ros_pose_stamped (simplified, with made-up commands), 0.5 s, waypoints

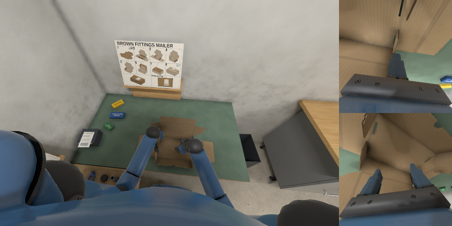R 407 -26 120, 33 23 -92, -68 73 -6, 72. L 468 143 85, 35 1 -94, -5 100 -1, 0. Base. Head 8 55. Camera 101 10 915, 57 8 -82, 14 -99 0
right_pose: {position: {x: 0.4075, y: -0.0262, z: 0.1201}, orientation: {x: -0.364, y: 0.909, z: 0.049, w: 0.199}}
right_gripper: {position: 0.0716}
left_pose: {position: {x: 0.4682, y: 0.1433, z: 0.0853}, orientation: {x: -0.027, y: 0.984, z: 0.002, w: 0.176}}
left_gripper: {position: 0.0000}
base: {forward: 0.0000, left: 0.0000, turn_left: 0.000}
head: {pan: 0.141, tilt: 0.960}

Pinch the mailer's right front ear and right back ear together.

right_pose: {position: {x: 0.3858, y: -0.1010, z: 0.1034}, orientation: {x: -0.035, y: 0.965, z: 0.005, w: 0.259}}
right_gripper: {position: 0.0636}
left_pose: {position: {x: 0.4684, y: 0.1433, z: 0.0820}, orientation: {x: -0.026, y: 0.984, z: 0.002, w: 0.174}}
base: {forward: 0.0000, left: -0.0001, turn_left: 0.000}
head: {pan: 0.139, tilt: 0.960}
